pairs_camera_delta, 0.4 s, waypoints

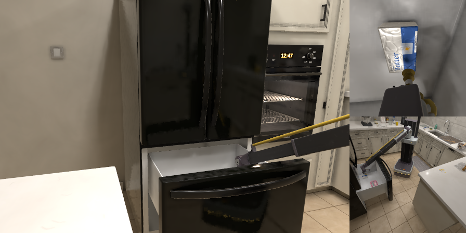R 406 452 1678, 4 98 18, 87 -13 47, 40. Camera 896, 1 -97 -24

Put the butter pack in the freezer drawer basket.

position x=+3 y=-135 z=-56
